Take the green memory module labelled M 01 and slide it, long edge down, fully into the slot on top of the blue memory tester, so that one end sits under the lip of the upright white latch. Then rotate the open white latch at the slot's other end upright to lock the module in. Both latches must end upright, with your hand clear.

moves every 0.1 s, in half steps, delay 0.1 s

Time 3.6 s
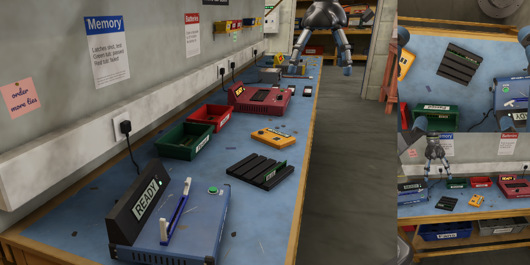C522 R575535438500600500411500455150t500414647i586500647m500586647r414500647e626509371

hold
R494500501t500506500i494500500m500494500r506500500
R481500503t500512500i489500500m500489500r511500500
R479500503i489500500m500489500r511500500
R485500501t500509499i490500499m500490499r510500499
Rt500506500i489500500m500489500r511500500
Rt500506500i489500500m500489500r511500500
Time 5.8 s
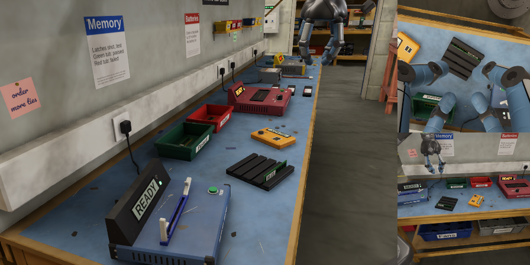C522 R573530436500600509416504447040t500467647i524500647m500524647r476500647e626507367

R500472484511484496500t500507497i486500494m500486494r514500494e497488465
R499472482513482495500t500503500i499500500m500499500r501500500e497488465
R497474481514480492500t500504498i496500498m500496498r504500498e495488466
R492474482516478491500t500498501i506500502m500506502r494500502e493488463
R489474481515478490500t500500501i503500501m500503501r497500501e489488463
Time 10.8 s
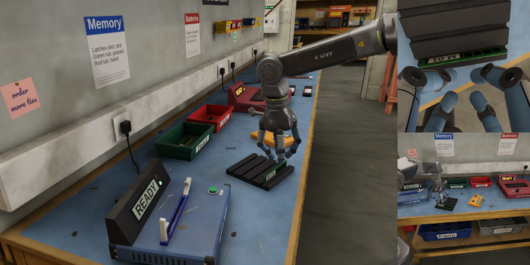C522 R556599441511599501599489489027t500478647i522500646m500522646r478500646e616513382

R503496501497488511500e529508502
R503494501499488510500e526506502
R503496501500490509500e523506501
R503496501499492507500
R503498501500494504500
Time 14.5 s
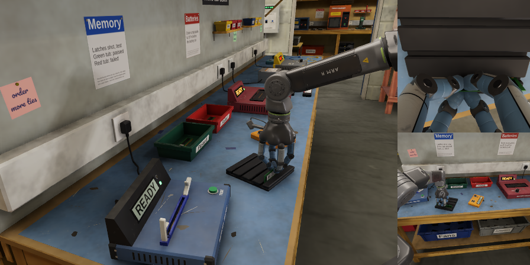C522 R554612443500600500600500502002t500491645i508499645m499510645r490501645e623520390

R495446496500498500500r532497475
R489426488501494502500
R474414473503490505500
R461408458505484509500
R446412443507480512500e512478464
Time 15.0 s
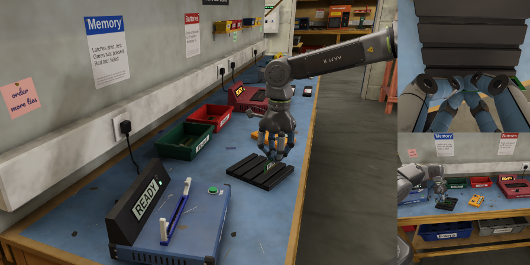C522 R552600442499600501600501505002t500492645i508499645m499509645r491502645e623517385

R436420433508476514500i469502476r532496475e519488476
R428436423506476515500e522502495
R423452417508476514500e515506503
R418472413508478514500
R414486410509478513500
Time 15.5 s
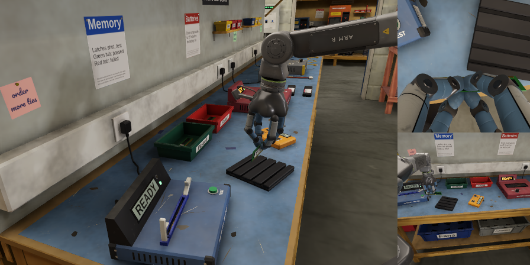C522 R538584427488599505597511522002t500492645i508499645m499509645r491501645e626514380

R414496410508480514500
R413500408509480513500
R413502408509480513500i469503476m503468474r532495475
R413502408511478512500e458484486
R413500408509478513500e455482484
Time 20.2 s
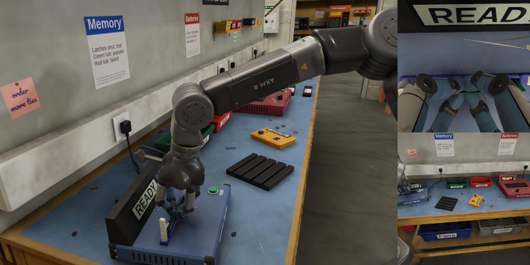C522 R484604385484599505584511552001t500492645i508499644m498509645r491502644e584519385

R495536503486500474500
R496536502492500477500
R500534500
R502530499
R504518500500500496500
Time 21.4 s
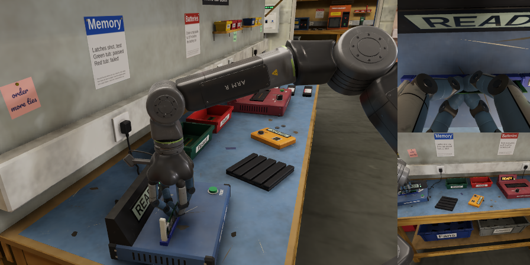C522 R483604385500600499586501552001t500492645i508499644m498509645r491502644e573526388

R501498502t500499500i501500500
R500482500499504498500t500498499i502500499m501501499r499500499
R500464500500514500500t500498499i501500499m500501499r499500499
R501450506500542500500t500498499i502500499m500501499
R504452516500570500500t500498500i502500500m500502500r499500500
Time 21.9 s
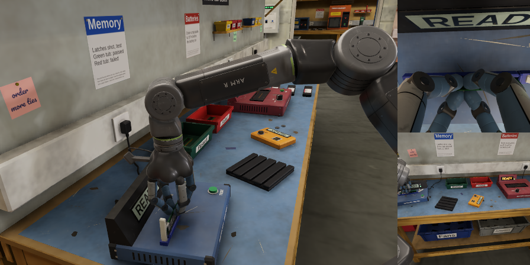C522 R483601385501600499587500549008t500488645i511499644m498512645r488502645e573525387

R510464538500590500500t500497501i504501501m501503501r497499501
R516474558502596499500t500497501i504501502m501503501
R518482575502596499500t500497501i504501502m501503501r497498501
R519486581501596497500t500498501m501502501r498499501
R518488579500596500500r498499501
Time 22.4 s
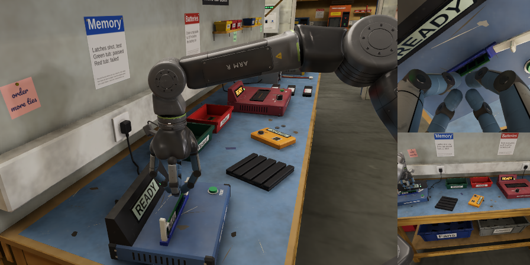C522 R485593394500600499599500490015t500484646i515499646m499515646r485501645e576521384

R519492576502596499500e507504508
R518498570502596499500e508508514
R516504567502596499500
R514508563500596500500e502514517
R514508559500594500500e502514517
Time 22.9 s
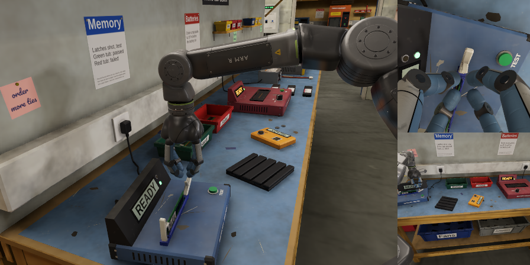C522 R489592410501600500567499426017t500483646i516500646m500517646r483500646e577522386

R513510552500584500500e500514516
R510508540502568499500
R504504523502540499500
R500502509500518500500
R499500503
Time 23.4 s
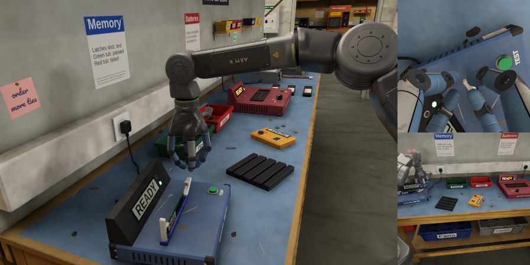C522 R492594421501600500515500401017t500483646i516500646m500517646r483500646e577524388

hold
hold
hold
Rt500508499i501501502m500501502r499500502
Rt500522497i499502504m500499503r497501506
Rt500535491i504504508m500504507r495502508
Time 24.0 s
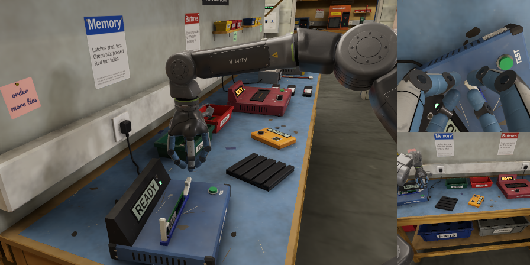C522 R491594421500600499513499401014t500487646i517500647m500517647r483500647e576524388

Rt500536487m499503507r497503507
Ri502503504r500502503
Rt500512492i496501500r505501500
Rt500505496i500501501m500496499r502500500
Rt500501499i498500498m500489495r503500497
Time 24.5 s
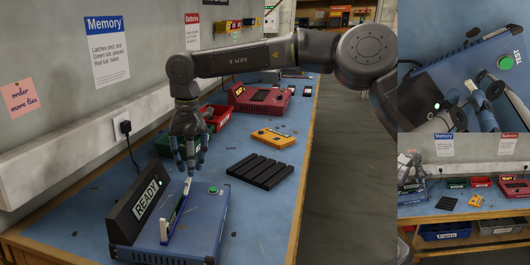C522 R491594421500600499513499401000t500520638i519504655m499527656r480503655e576524388

Rt500494504i497498486m500489484r504499486
Rt500486508i498496467m501492466r502498467
Rt500483507i503496457m501500458r494497459
Rt500482507i509498467m501497465r489498468
Ri509500482m501493473r491499482
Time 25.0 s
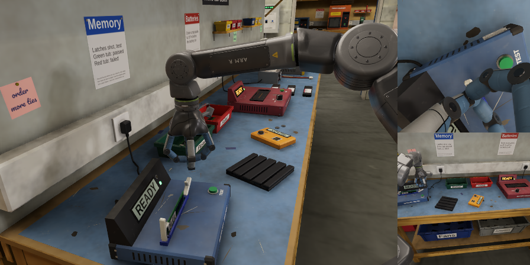C522 R491594421500600499513499401000t500510643i515500620m500523626r484500620e576524388

Rt500493502i506500495m500503494r496500494
Ri504500498m500503497r498500498
R500504500m500502497r499500499
R501522502
R501542502503500501500t500501501
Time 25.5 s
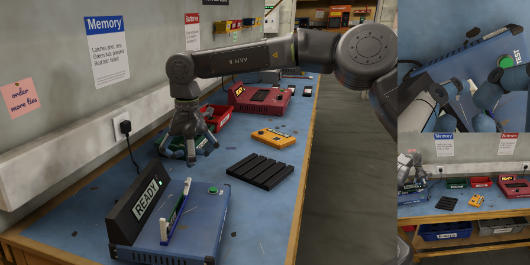C522 R491594421500600499513499401008t500499646i523500608m500524610r477500609e576524388

R501558497
R498558488
R496538480
R493510474
R494484476
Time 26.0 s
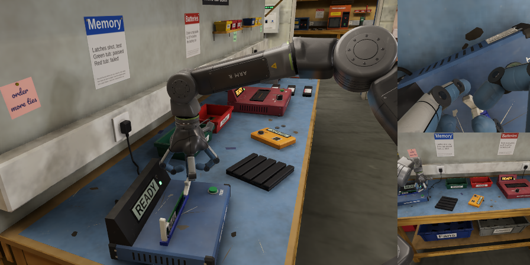C522 R491604419500600500513500401007t500500647i523500608m500523608r477500609e576525389

R495472478t500500499
R494468476
R495468473t500503498
R493472470t500504498
R493476470t500504498
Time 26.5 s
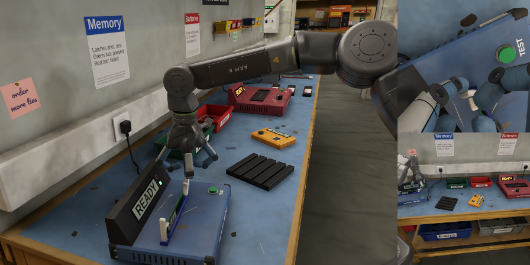C522 R490599414500600501513501401010t500498648i523500608m500523608r477500609e577523387

R494482472t500504497
R495488473t500504497
R495492475t500505497
R495494478
R497496486t500503499
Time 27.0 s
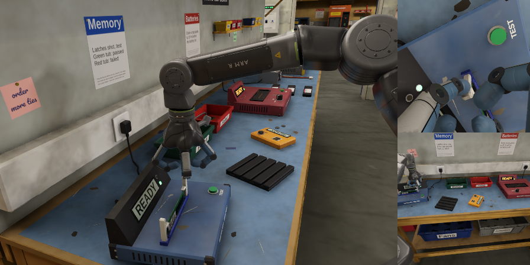C522 R489596408500600501513501401008t500499647i523500608m500523608r477500609e576521384

R498496492
R499494507t500505498
R503486519t500506497
R503476521t500507497
R503470514t500504497
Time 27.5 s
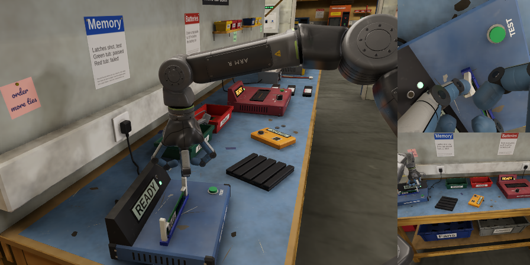C522 R489594409500600501513501401006t500502646i523500608m500523608r477500609e576521384

R500478504t500499501
Rt500497502
Rt500496502
hold
hold
R509486495e513496502
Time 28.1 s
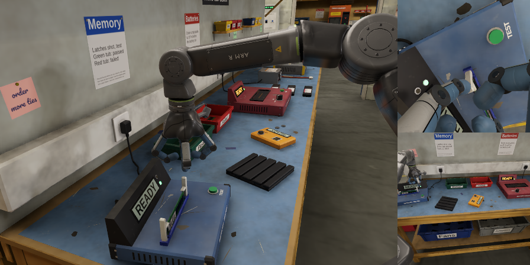C522 R489590410500600501513501401007t500500647i523500608m500523608r477500609e577520384

R518470488e524490503
R531450481e535480492
R534442479e537476489
R532446480e535480492
R525458484e528488496
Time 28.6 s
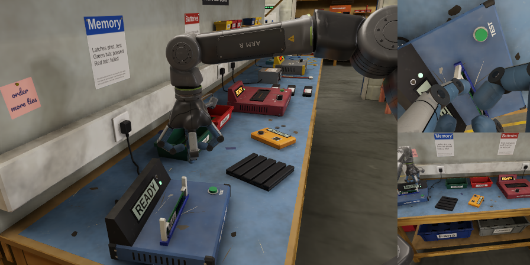C522 R494582407500600501513501401008t500500647i523500608m500523608r477500609e582518383

R516476491
hold
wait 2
Ri500500501m500500501
Rt500488505i503500511m500503511r496500511
Rt500460509i520500531m500520531r480500531
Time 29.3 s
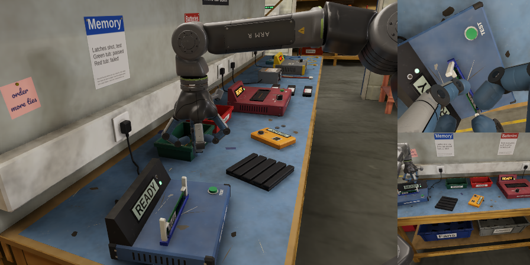C522 R497578405500600501513501401008t500500647i523500608m500524609r477500609e585516382

Rt500432505i546500538m500546538r454500538
Rt500428496i556500527m500556527r444500527
Ri542500511m500542511r458500511
Rt500475492i523500500m500523499r477500500
Ri510500498m500509498r490500498
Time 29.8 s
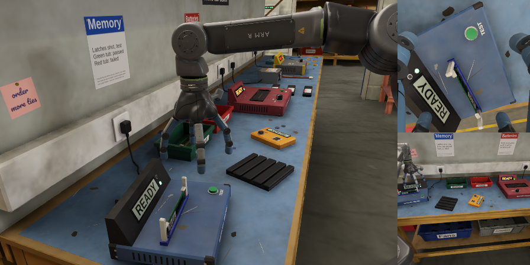C522 R497578405500600501513501401145t500419649i579500648m500580648r421500648e585516382

Ri505500499
hold
hold
Rm500501500
hold
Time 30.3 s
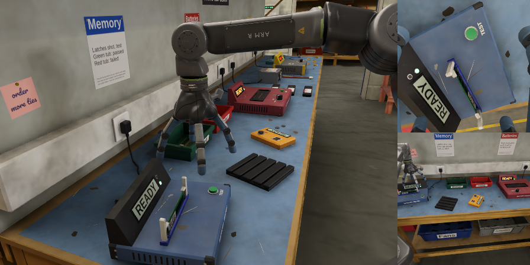C522 R497578405500600501513501401150t500414646i586500647m500585647r414500647e585516382

hold
hold
hold
hold
hold
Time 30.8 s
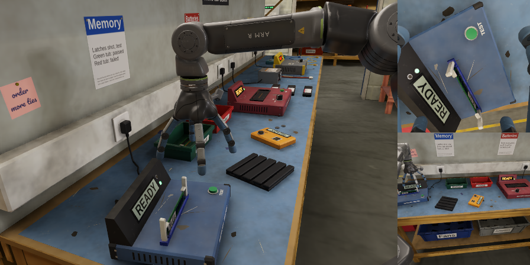C522 R497578405500600501513501401150t500414646i586500647m500586647r414500647e585516382

hold
hold
hold
hold
hold
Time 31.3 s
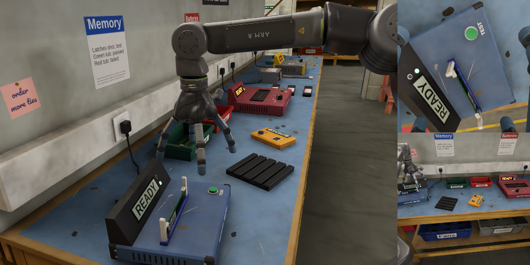C522 R497578405500600501513501401150t500414646i586500647m500586647r414500647e585516382

done
